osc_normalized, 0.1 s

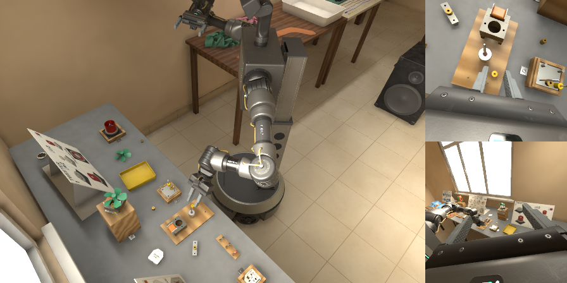R 395 -20 570, 27 96 -7, 96 -25 14, 110. L 350 586 51, 37 44 -82, 76 -65 0, 34. Base. Camera 260 1286 1216, 1 -68 -73, -100 -2 1

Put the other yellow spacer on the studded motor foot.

[0.000, 0.000, 0.000, 0.000, 0.000, 0.000, -1.00, 0.003, 0.005, -0.041, 0.000, 0.000, 0.000, 0.38, 0.000, 0.000, 0.000]
